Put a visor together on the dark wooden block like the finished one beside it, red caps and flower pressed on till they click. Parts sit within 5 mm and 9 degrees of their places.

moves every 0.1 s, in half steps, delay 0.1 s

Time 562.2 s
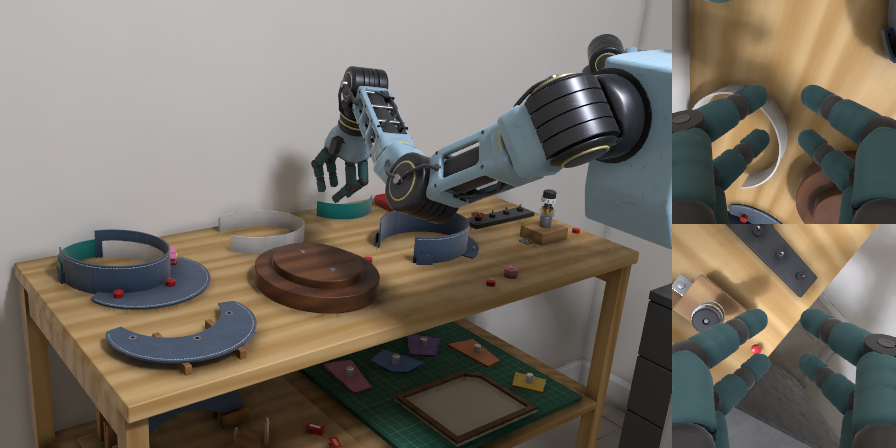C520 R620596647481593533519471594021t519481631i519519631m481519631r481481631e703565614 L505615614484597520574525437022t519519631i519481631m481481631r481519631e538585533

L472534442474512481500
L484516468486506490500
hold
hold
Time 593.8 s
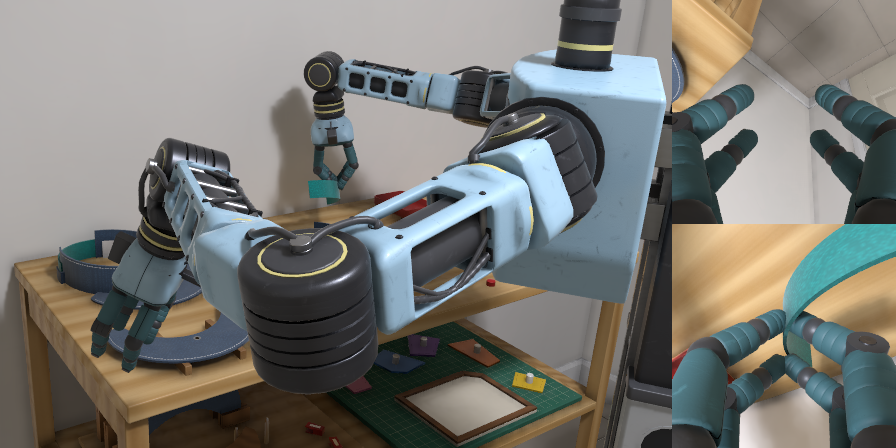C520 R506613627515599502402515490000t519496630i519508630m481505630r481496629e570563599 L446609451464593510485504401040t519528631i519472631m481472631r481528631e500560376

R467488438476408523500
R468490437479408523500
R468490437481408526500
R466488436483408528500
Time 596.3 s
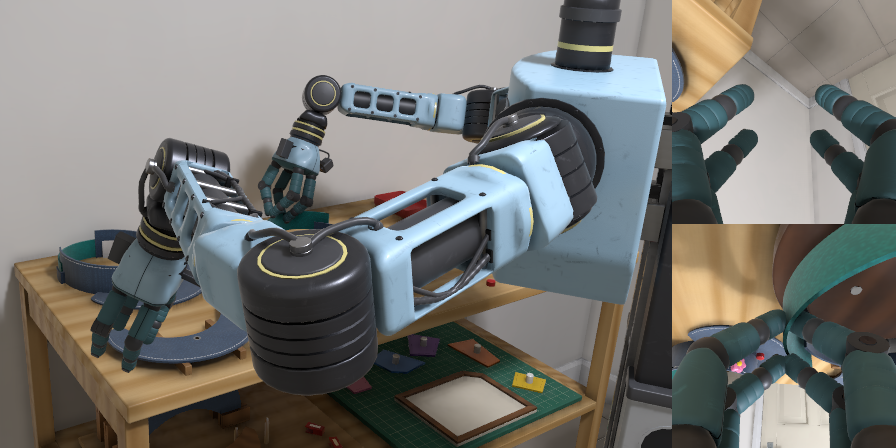C520 R480614581470589467575501434000t518496630i519508630m481505630r481496629e574571598 L446609451464593510485504401040t519528631i519472631m481472631r481528631e500560376

R503500493498504501500
hold
R503498498
R502498499500500500500
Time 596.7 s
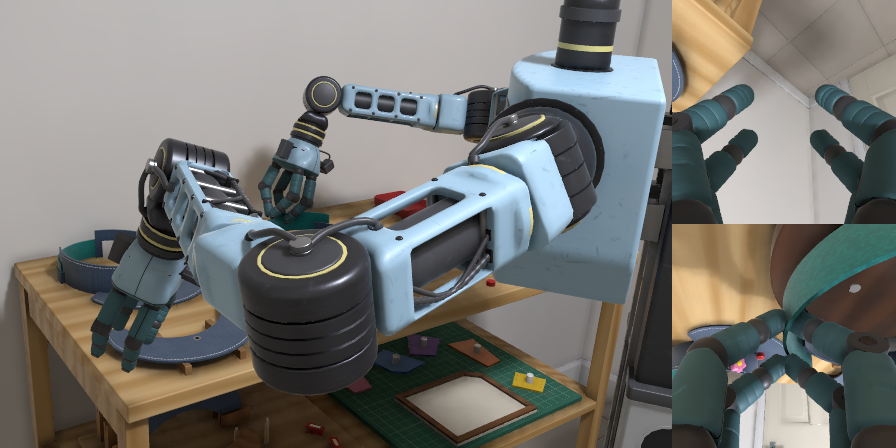C520 R481615580469589467574501433000t519496630i519507630m481505630r481496629e574571598 L446609451464593510485504401040t519528631i519472631m481472631r481528631e500560376

hold
hold
R507502496
R509506492
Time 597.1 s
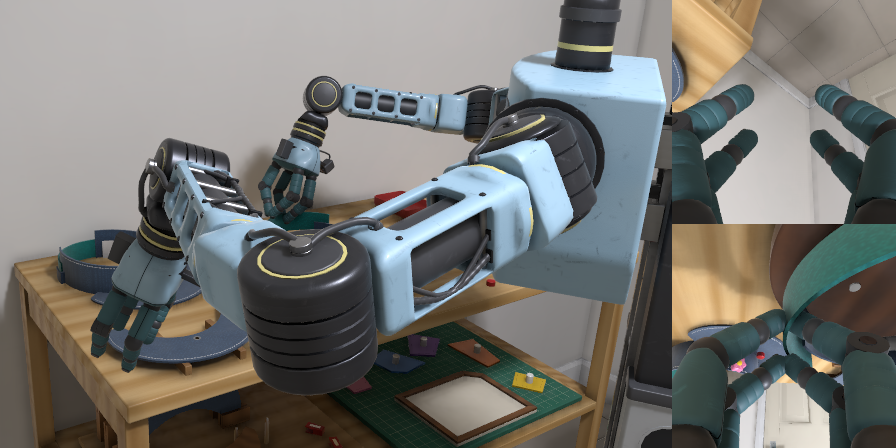C520 R480615580469589467574500433000t519496630i519507630m481505630r481496629e574571598 L446609451464593510485504401040t519528631i519472631m481472631r481528631e500560376

R509512492
R506516494
R503524498
R502530499
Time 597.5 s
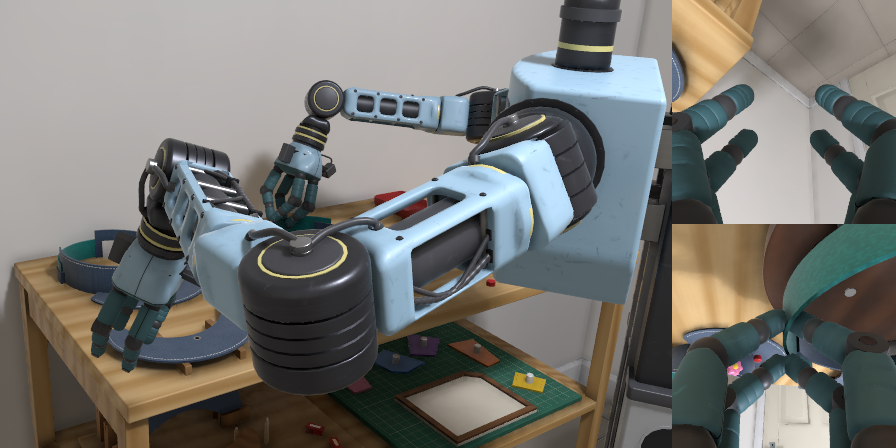C520 R481617579469589467574501433000t519496630i519507630m481505630r481496629e575571598 L446609451464593510485504401040t519528631i519472631m481472631r481528631e500560376

R502534499
R502532499
R503524501
hold
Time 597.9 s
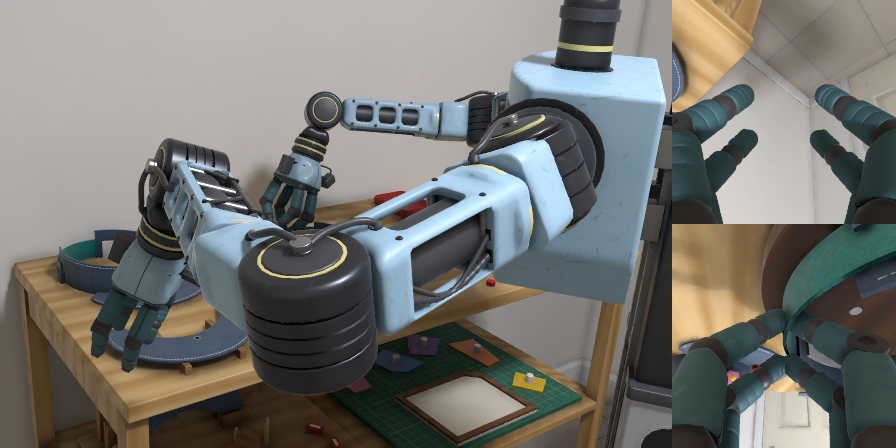C520 R481622579469589466574500433000t519496630i519507630m481505630r481496629e575573597 L446609451464593510485504401040t519528631i519472631m481472631r481528631e500560376

hold
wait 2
Rt500514493i500476486m500479487r500521487
Rt499500500i500500501m500500501r500501500
Rt500498500i500502500m500502500r500498500
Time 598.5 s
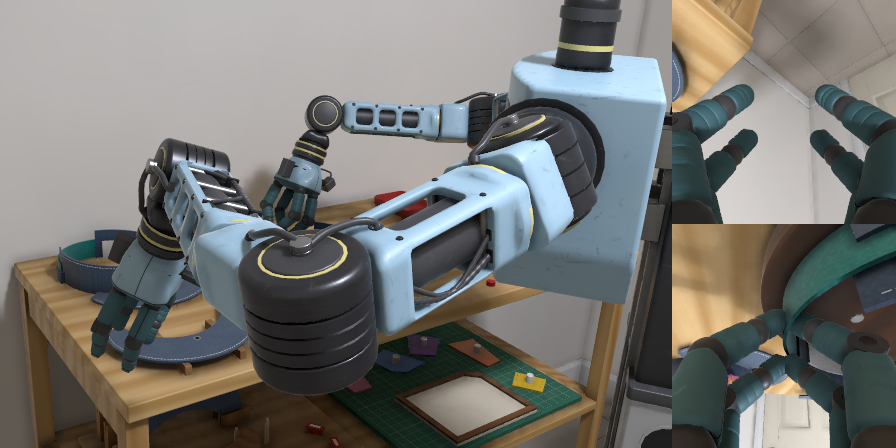C520 R481623579469589467574501433000t519496630i519508630m481505630r481496629e575573597 L446609451464593510485504401040t519528631i519472631m481472631r481528631e500560376

Rt500496500i500504500m500504500r500496500
Rt500489500i500510499m500510499r500490500
Rt500474500i500525499m500521500r500478501
Rt500467500i500533499m500532500r500467501
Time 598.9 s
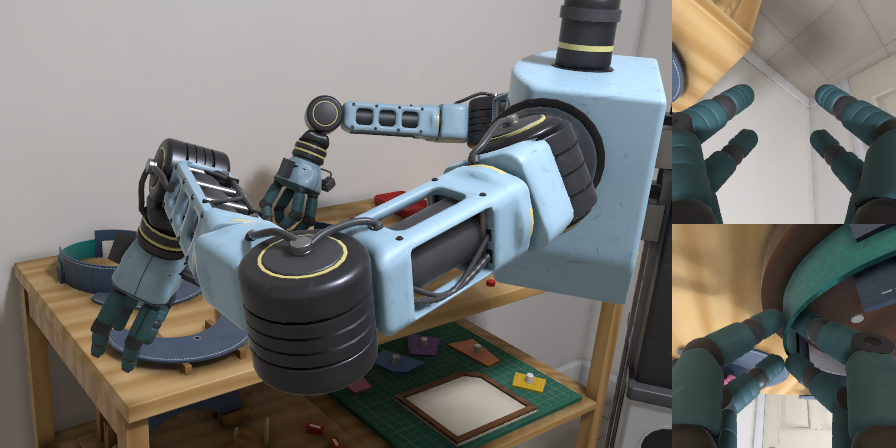C520 R481623579469589467574500433005t519491630i519512631m481510630r481491630e575573597 L446609451464593510485504401040t519528631i519472631m481472631r481528631e500560376

Rt500464500i500544499m500537501r500462501
Rt500476500i500540497
Rt500487500i500531495
Ri500506499m500507499
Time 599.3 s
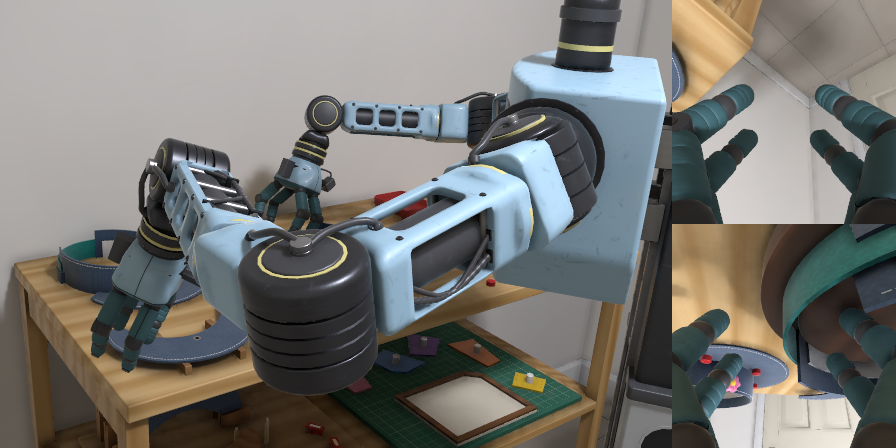C520 R482623579469589467574500433083t519452631i519551631m481545632r481455632e575573597 L446609451464593510485504401040t519528631i519472631m481472631r481528631e500560376

Ri500493502
Ri500488503
R502498499
hold
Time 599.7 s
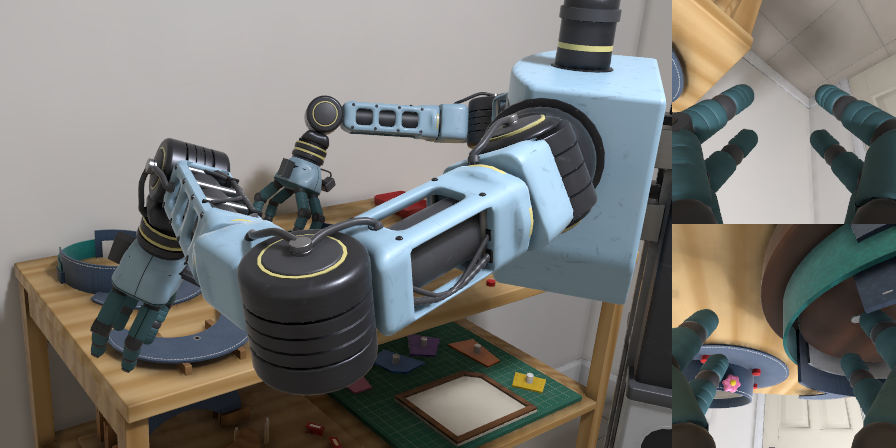C520 R481623579469589467574500433092t519448631i519556630m481552631r481448631e575573597 L446609451464593510485504401040t519528631i519472631m481472631r481528631e500560376

hold
R502486499
R502466499
R497442485503500498500
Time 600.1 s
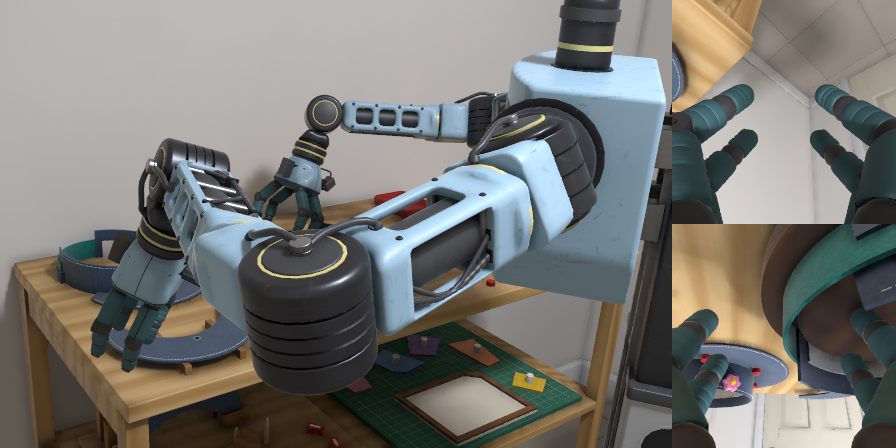C520 R481622579469589467574500433088t519448631i519552631m481552631r481448631e575573597 L446609451464593510485504401040t519528631i519472631m481472631r481528631e500560376

R491424461506502494500
R482426421508506490500e447484492
R471444383511508483500
R464470354514510481500
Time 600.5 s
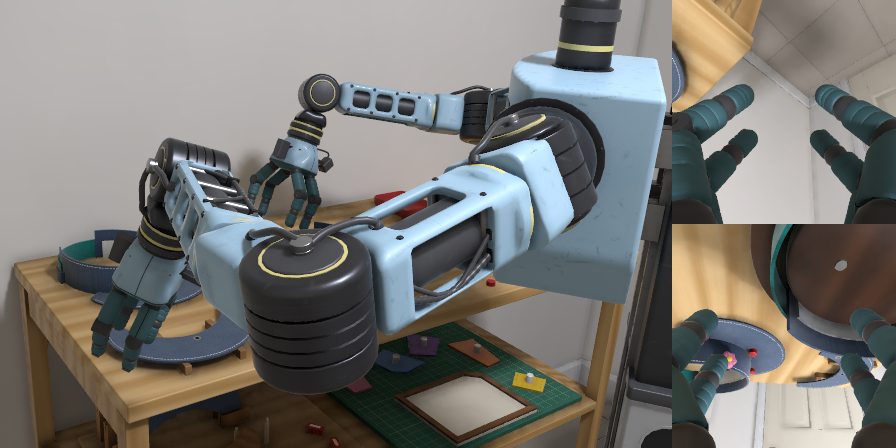C520 R480612573472591470573500432088t519448631i519552631m481552631r481448631e572571597 L446609451464593510485504401040t519528631i519472631m481472631r481528631e500560376

R462492339517512479500
R460510333517512479500
R460522333519512481500
R460532333519512481500
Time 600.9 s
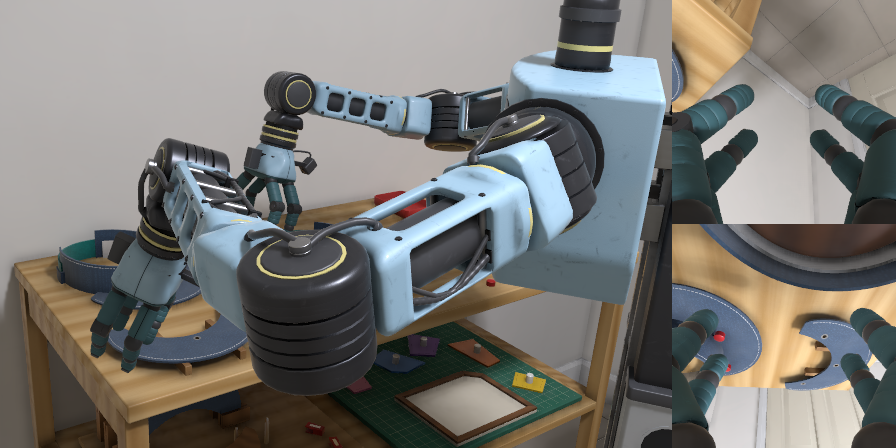C520 R473611548481596479569497427088t519448631i519552631m481552631r481448631e555572590 L446609451464593510485504401040t519528631i519472631m481472631r481528631e500560376

R461536334520512482500
R463538333520512482500
R464538335518512484500
R466542341518512484500
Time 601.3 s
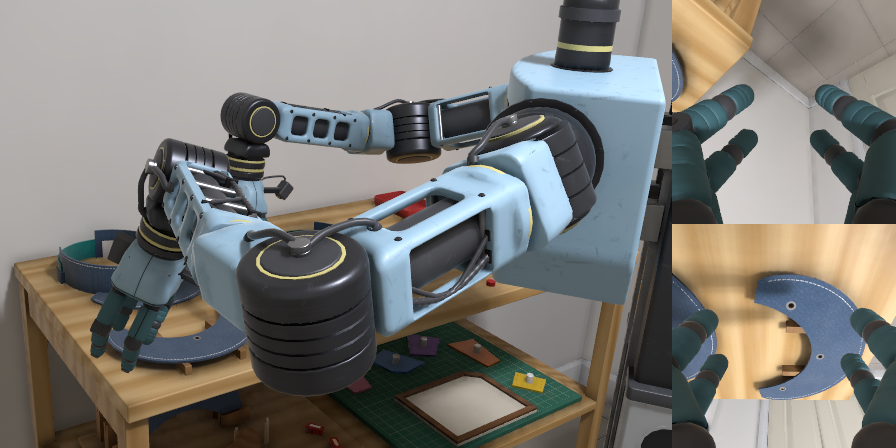C520 R466617523491599490563498423088t519448631i519552631m481552631r481448631e537574572 L446609451464593510485504401040t519528631i519472631m481472631r481528631e500560376

R468546352516512485500
R476550382514510488500
R486552423
R494544461
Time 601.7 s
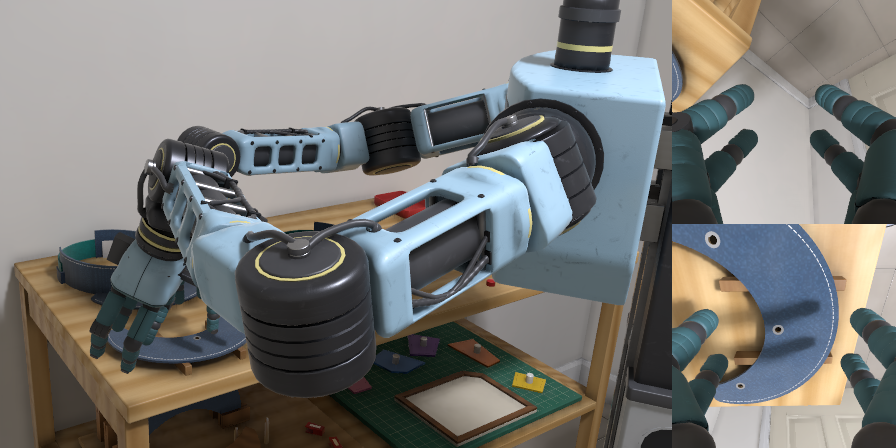C520 R461624500500600499558499419088t519448631i519552631m481552631r481448631e525572547 L446609450464593510485504401040t519528631i519472631m481472631r481528631e500560376

hold
hold
hold
R503502501500500500500
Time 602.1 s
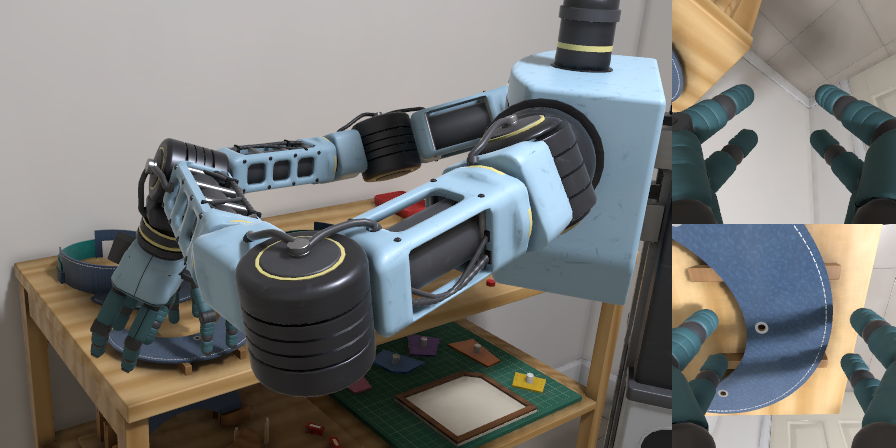C520 R460629497500600500558500418088t519448631i519552631m481552631r481448631e524572540 L446609451464593510485504401040t519528631i519472631m481472631r481528631e500560377

R503500501
hold
hold
R504512502
R506526501
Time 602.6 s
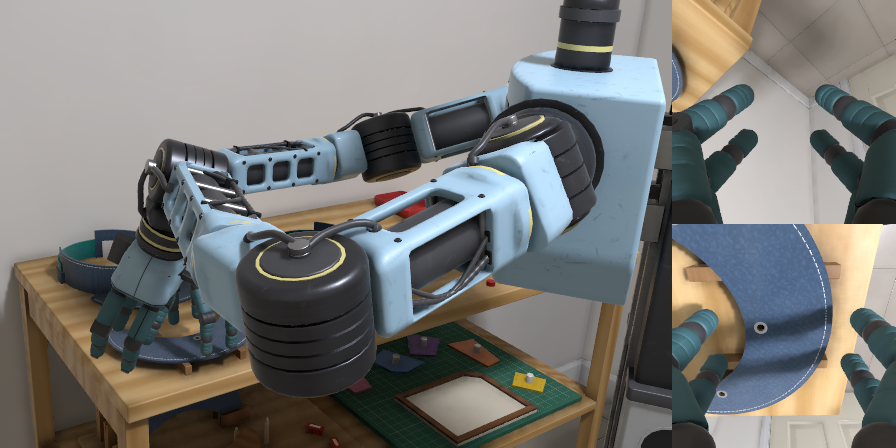C520 R460629497501600500558500418088t519448631i519552631m481552631r481448631e524572540 L446609450464593510485504401040t519528631i519472631m481472631r481528631e500560376

R506536501
R506536501
R506524501
R506514501
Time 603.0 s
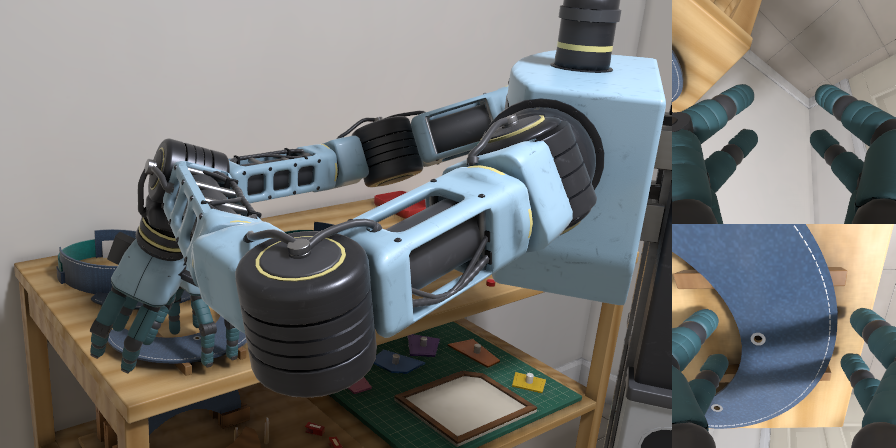C520 R460634497501600500558500418088t519448631i519552631m481552631r481448631e524574539 L446609450464593510485504401040t519528631i519472631m481472631r481528631e500560376

hold
hold
hold
hold
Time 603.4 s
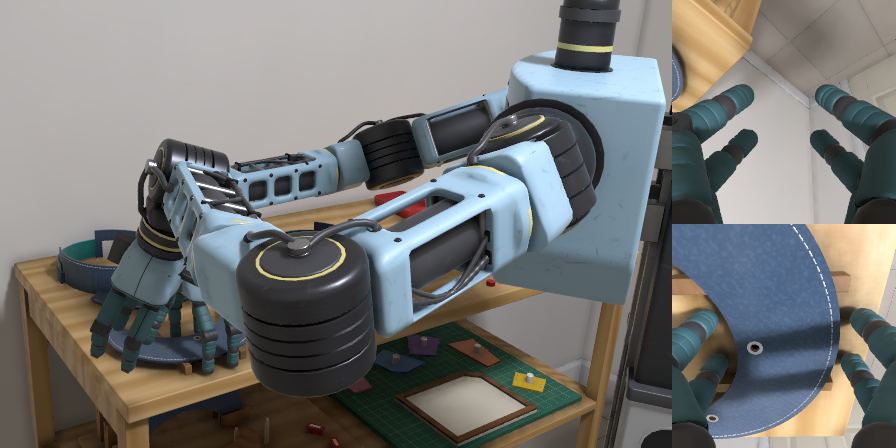C520 R461636497501600500558500418088t519448631i519552631m481552631r481448631e525575539 L446609450464593510485504401040t519528631i519472631m481472631r481528631e500560376

hold
hold
R502498503
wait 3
R504498502t500505500i500493500m500494500r500505500
Rt500512500i500487500m500488500r500511500
Ri500487500m500488500
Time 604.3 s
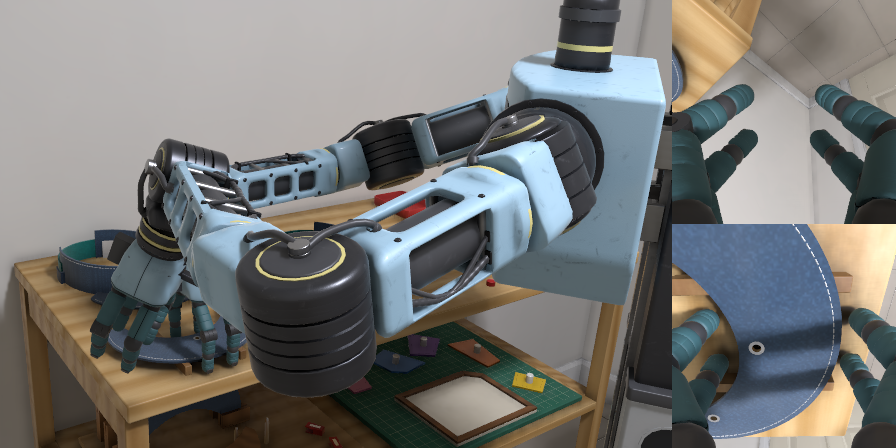C520 R460636497501600500558500418083t519450631i519550631m481550631r481450631e525575539 L446609450464593510485504401040t519528631i519472631m481472631r481528631e500560376

Rt500511500i500488500m500488500r500511500
Rt500499500i500499500m500495500r500504500
Rt500502500i500496500
Rt500508499i500486499m500487499r500512499
Rt500516498i500477497m500478497r500521497
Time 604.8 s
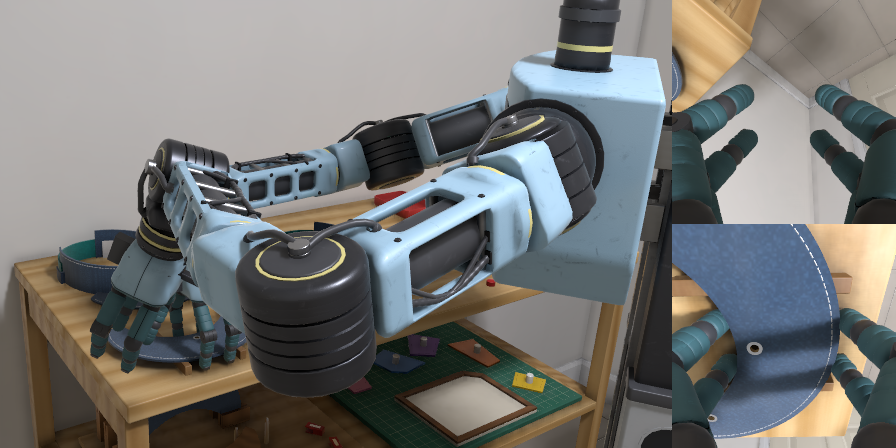C520 R461636498501600500558500418068t519458631i519542631m481541631r481458631e525575539 L446609451464593510485504401040t519528631i519472631m481472631r481528631e500560376

R503496501t500517498i500475496m500475496r500525496
R503486501
R503472501i500476496
R504450502
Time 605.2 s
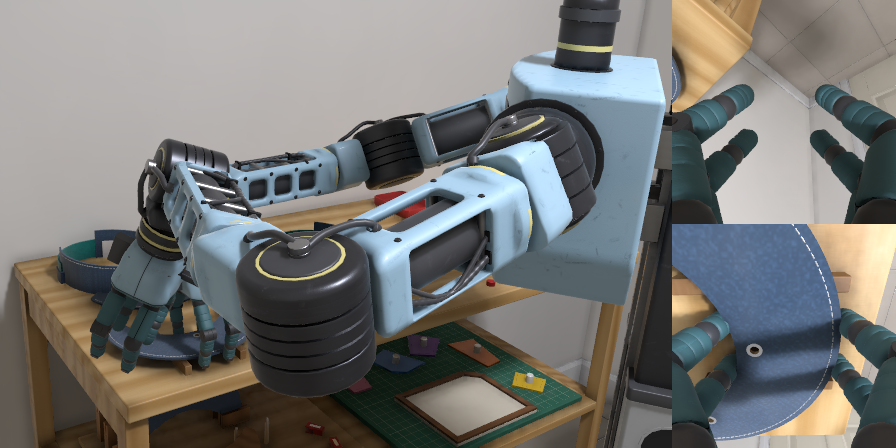C520 R461635497501600500558500418063t518460631i519539631m481539631r481460631e525575539 L446609451464593510485504401040t519528631i519472631m481472631r481528631e500560376

R504434502
R502430503e492470513
R503438501e491470508
R503460501500498500500
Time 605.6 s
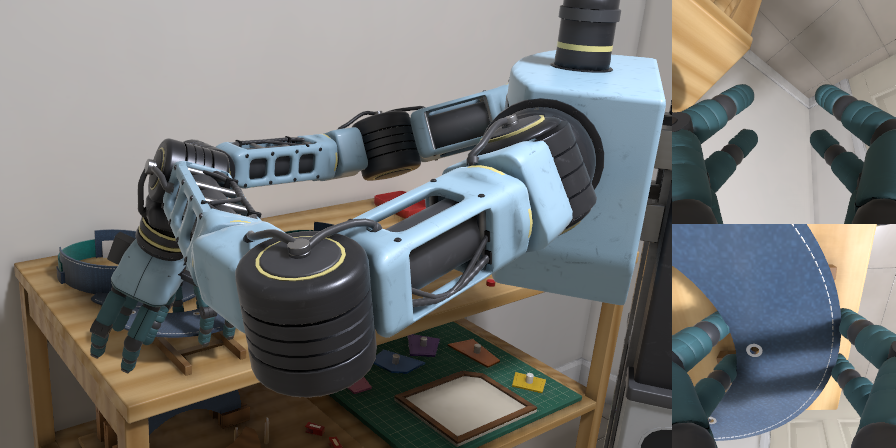C520 R461625498500600500558500418063t518460631i519539631m481539631r481460631e524572541 L446609451464593510485504401040t519528631i519472631m481472631r481528631e500560376

R503478501
hold
hold
hold
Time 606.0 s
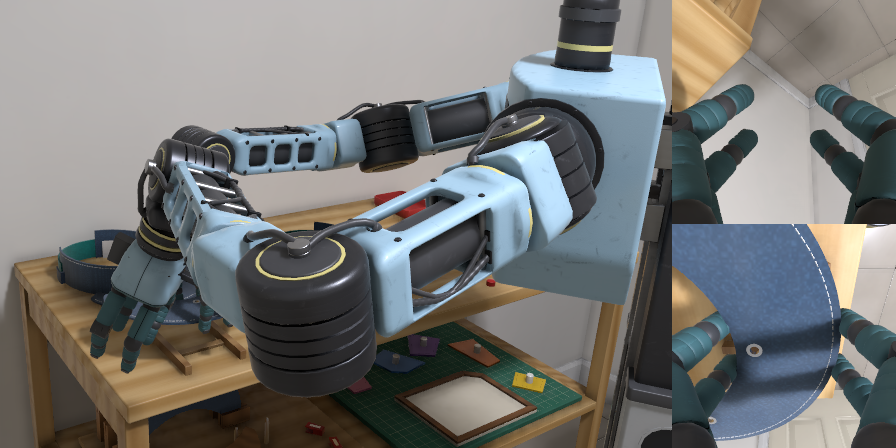C520 R461622498500600500558500419063t518460631i519539631m481539631r481460631e523569542 L446609450464593510485504401040t519528631i519472631m481472631r481528631e500560376

hold
Le501512502
Le502524506
Le505540508
Le506550513
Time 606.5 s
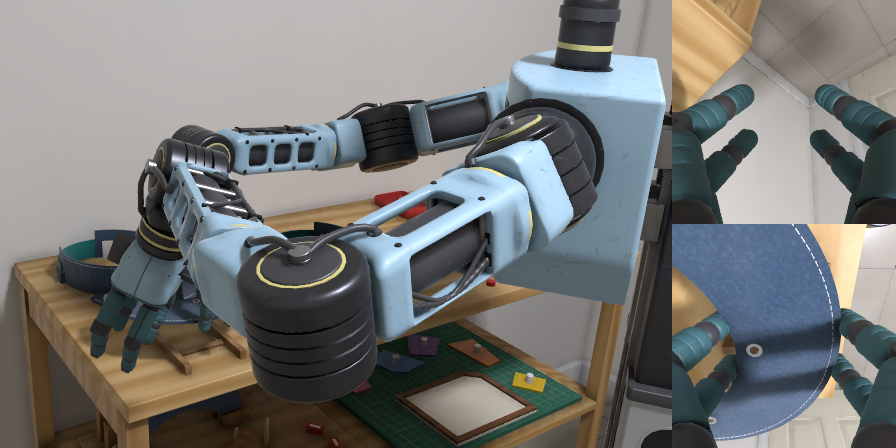C520 R461622498500600500558500419063t518460631i519539631m481539631r481460631e523569542 L446609450464593510485504401040t519528631i519472631m481472631r481528631e500561377

Le508558516
Le509560518
hold
hold
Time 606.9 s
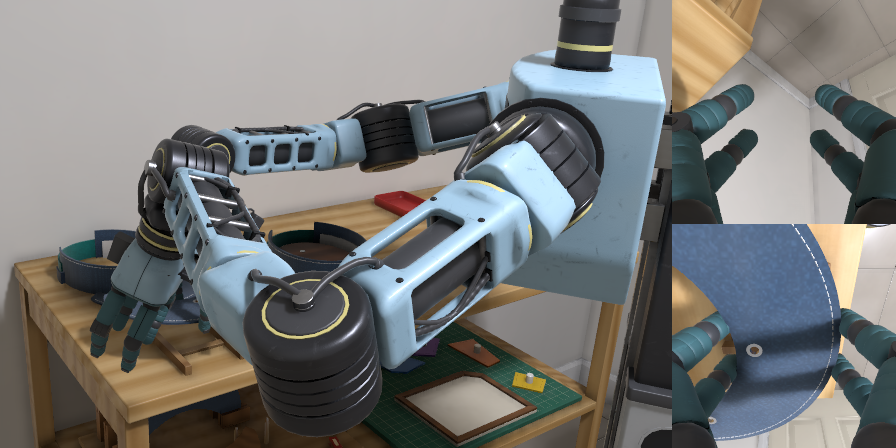C520 R461622498500600500558500419063t518460631i519539631m481539631r481460631e523569542 L446609451464593510484505401040t519528631i519472631m481472631r481528631e501569378

hold
hold
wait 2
R503494501 L503494501
R503482501e499484498 L503484501e499490503
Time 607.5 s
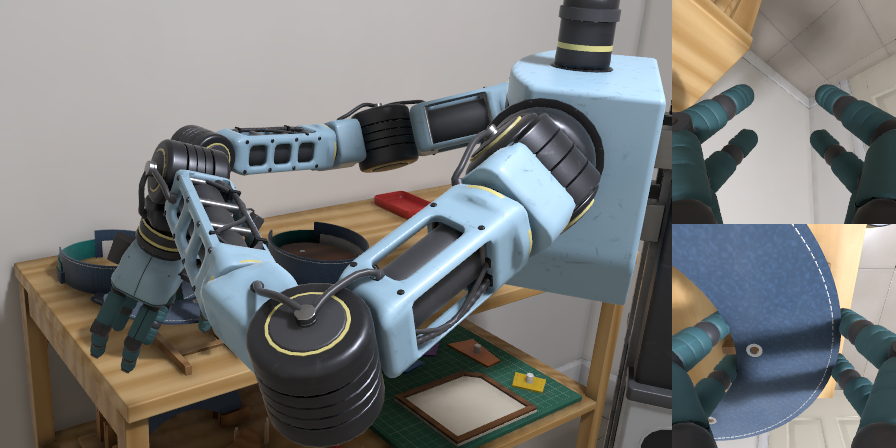C520 R461622498500600500558500419063t518460631i519539631m481539631r481460631e523569542 L446609451464593510485505401040t519528631i519472631m481472631r481528631e502572379

R503466501e499468498 L503468501e499476503
R504450502e499454498 L503450501e498462504
R504442502e499448498 L503440501e498452504
R504440502e499446498 L503440501e498448504
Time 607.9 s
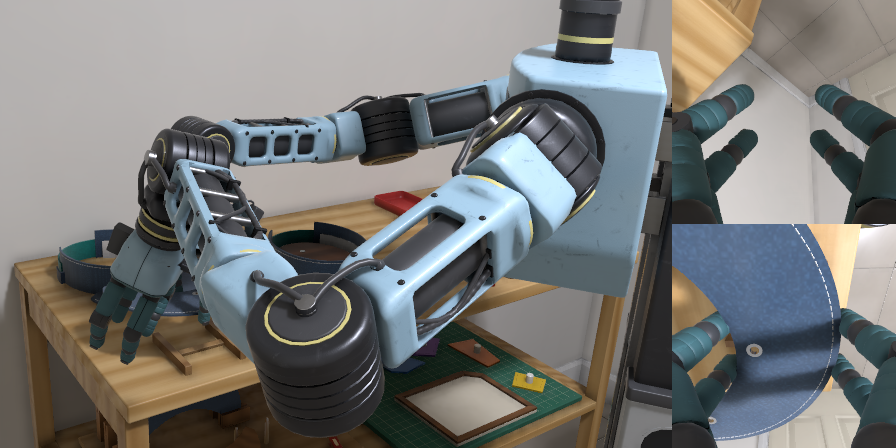C520 R460618498500600500558500419063t518460631i519539631m481539631r481460631e523566542 L446605450464593510485505401040t519528631i519472631m481472631r481528631e502569379

R503444501e501446497 L503442501e498448504
R503444501e501446497 L501444502e499448503
R503444501e499444496 L501444502e499446503
R503444501e501442497 L504444502e499444503
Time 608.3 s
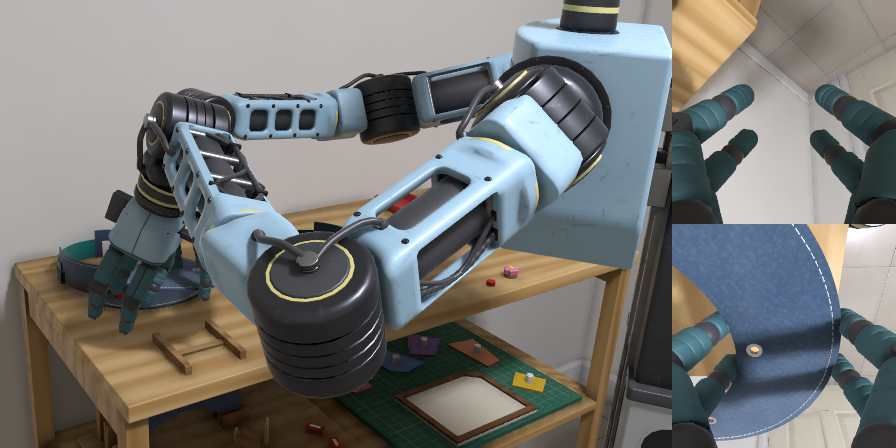C520 R461609498500600500558500419063t518460631i519539631m481539631r481460631e523557542 L446596450464593510485504401040t519528631i519472631m481472631r481528631e502561379

R504440502e499440498 L504440502e498442501
R504442502e499442498 L504442502e498444501
R504444502e501444497 L503444501e499446503
R503442501e499442496 L503442501e499444503
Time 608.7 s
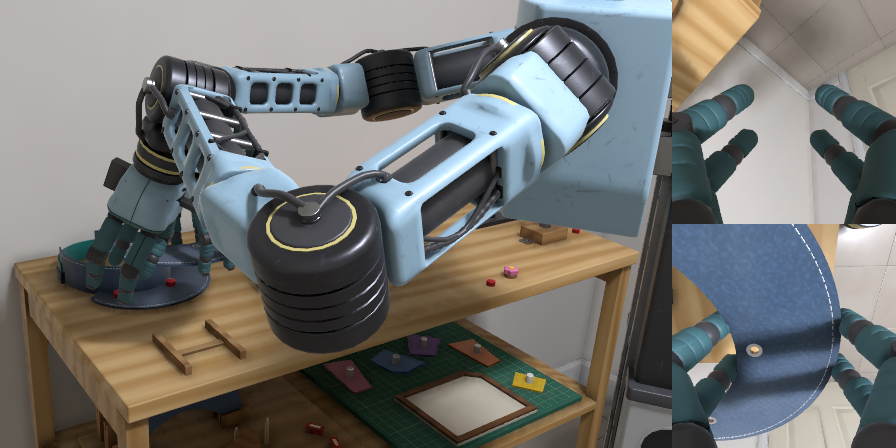C520 R461600498500600500558500419063t518460631i519539631m481539631r481460631e523548543 L446587451464593510485505401040t519528631i519472631m481472631r481528631e502552379

R503442501e499442496 L503440501e499444503
R503446501e499444496 L503446501e499444503
R504458502e501450497 L503458501e501450502
hold
